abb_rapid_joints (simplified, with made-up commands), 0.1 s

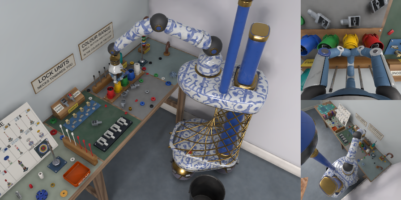R joints -23 57 -10 78 12 46 -35, 597 161 91, 1 1 -100, 72 70 1, 0, tips 0 -8 133, 7 3 134, -6 3 134. Torso joints 586. Base. Camera -87 1408 1376, 24 -65 -72, -94 -34 0
MoveAbsJ [-22.6,56.8,-9.8,77.9,11.7,45.6,-35.1], v10, fine, tool0;
g_MoveTo 0.0;
Set_thumb [0.0,-8.1,132.9];
Set_index [6.7,2.6,133.9];
Set_middle [-6.3,3.2,133.8];
Set_torso [585.6];
Set_base [0.0,0.0,0.0];

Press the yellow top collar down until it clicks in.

MoveAbsJ [-22.5,58.2,-9.6,77.3,11.7,44.9,-35.1], v60, fine, tool0;
Set_thumb [0.0,-5.5,131.0];
Set_index [0.7,0.5,130.3];
Set_middle [-0.6,0.5,130.4];
